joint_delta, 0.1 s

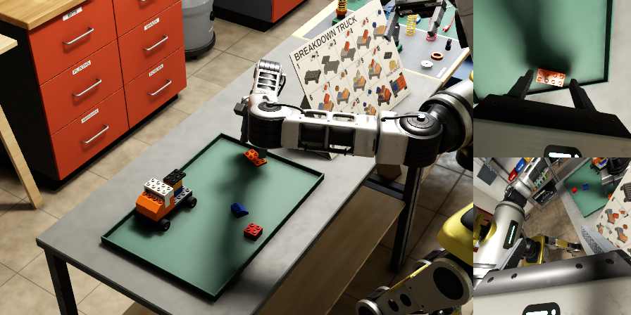R joints 69 39 -35 108 -48 89 -11, 325 -66 1171, -39 79 -48, 89 20 -40, 110. L joints 91 46 -101 90 -98 87 131, 493 281 890, 1 20 -98, 100 -7 0, 71. Torso joints 391. Base. Camera -611 1185 1989, 62 -48 -62, -61 -79 -1

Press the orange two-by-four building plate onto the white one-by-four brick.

L477502496495489474500500 B500500500
